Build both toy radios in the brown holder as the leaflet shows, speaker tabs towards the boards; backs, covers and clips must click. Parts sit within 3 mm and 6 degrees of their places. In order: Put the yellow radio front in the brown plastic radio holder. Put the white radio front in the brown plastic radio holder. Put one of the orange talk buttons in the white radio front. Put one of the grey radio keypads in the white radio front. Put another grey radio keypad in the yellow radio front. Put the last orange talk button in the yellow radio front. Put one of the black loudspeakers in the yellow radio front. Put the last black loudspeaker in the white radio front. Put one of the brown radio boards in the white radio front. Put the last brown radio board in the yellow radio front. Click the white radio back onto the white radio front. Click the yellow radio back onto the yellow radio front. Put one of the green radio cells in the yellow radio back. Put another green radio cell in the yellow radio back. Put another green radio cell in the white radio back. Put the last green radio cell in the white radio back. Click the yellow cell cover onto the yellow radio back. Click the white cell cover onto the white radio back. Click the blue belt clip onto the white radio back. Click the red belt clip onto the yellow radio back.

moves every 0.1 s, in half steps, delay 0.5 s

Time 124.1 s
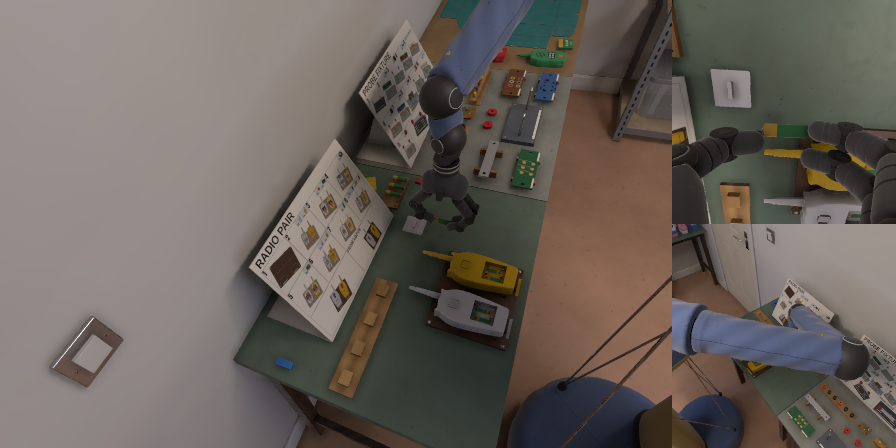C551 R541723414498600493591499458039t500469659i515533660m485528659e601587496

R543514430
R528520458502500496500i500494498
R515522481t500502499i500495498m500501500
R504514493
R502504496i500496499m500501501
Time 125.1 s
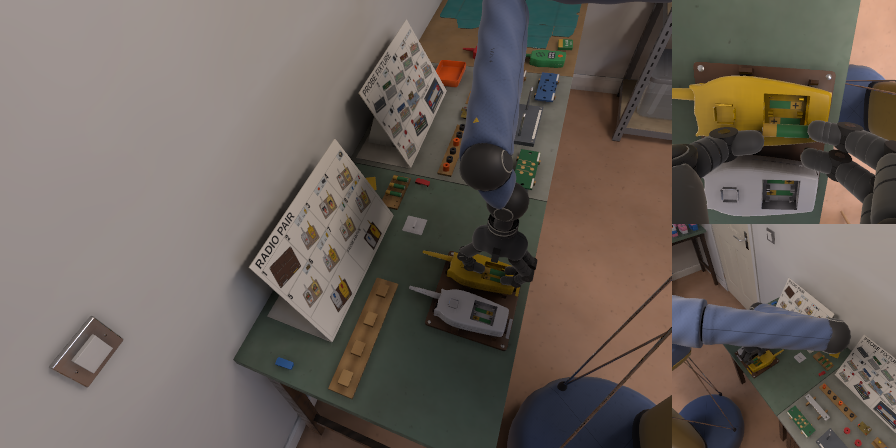C551 R561728382503600499591497459040t500468659i515533660m485529659e577601480

R500516496
R502514496
R501506498
hold
R501498498
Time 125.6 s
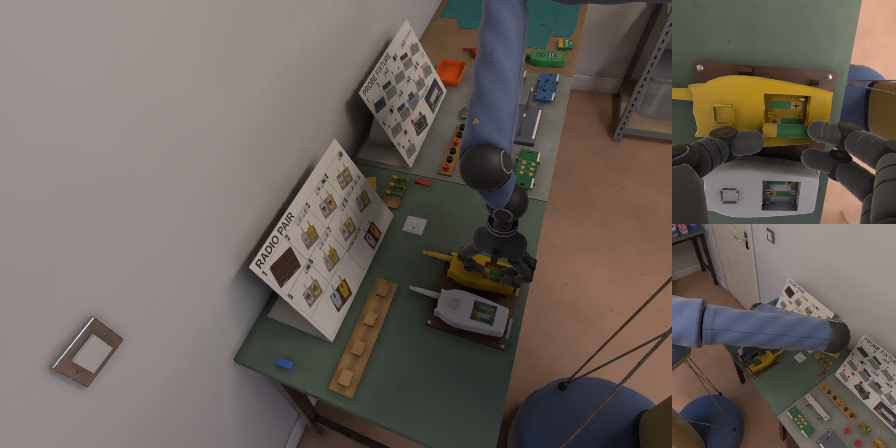C551 R561729382503600499591497458040t500468659i515533661m485529660e577601480

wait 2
Rt500501500i500498500
Rt500499500i500501500
Rt500498500i500502500m500502500
Rt500496500i500504502m500504500
Ri500501500m500504500
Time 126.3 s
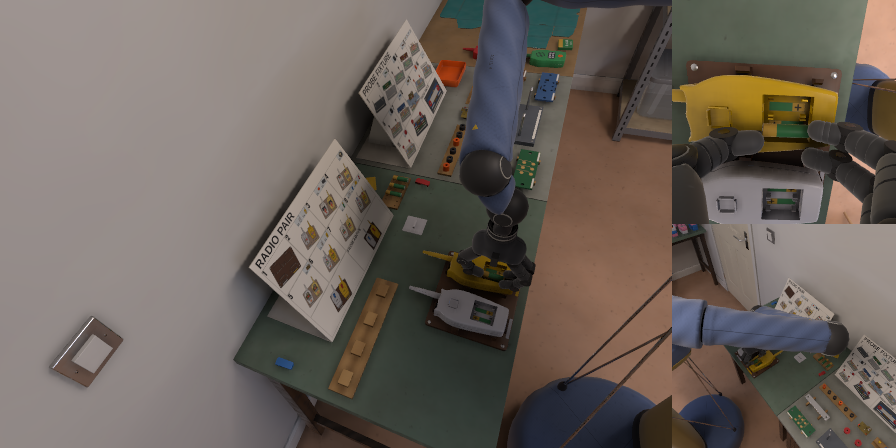C551 R561732382502600499591498458040t500468659i515533661m485529660e578604480

Ri500500499m500503500
hold
hold
hold
R500474500500502500500m500501500
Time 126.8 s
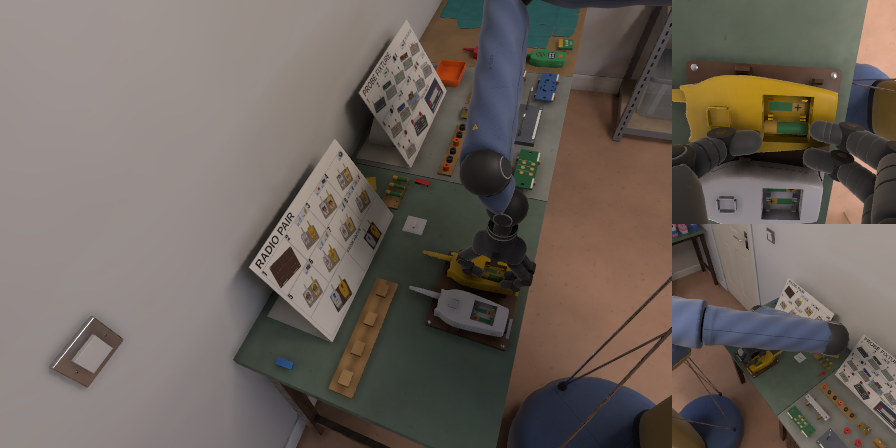C551 R561732382502600499591498458046t500465659i515535662m485532660e578604480

R497450510500506500500
R485444537502520501500e528450533
R472456567503538499500
R462472586501560498500
R461488593500576500500
R458496593500586500500e577476542
R458496593500590500500e568478533
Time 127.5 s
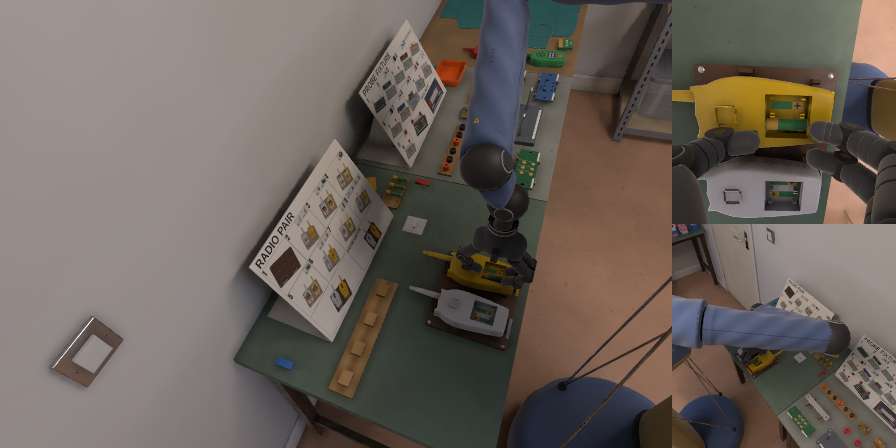C551 R560726384501600499589498455047t500464659i515534660m485534660e580598483

R457496592502592501500e560482527
R461498593503592499500e557486525
R460498594503592499500e552488522
R458496593502592501500e547492518
R460496594502592501500e540492514
